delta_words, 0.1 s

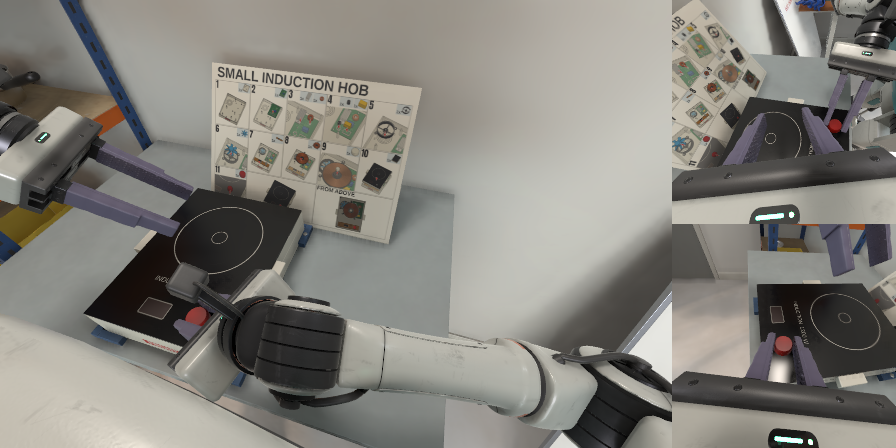R -198 402 188, -66 64 39, 51 0 86, 30. L -228 300 302, 76 64 4, 5 0 -100, 62. Base. Head 22 48. Camera 497, 0 74 67, 100 0 0

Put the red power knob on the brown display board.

R right 1 down 7 tipaway 0 close 10 L right 0
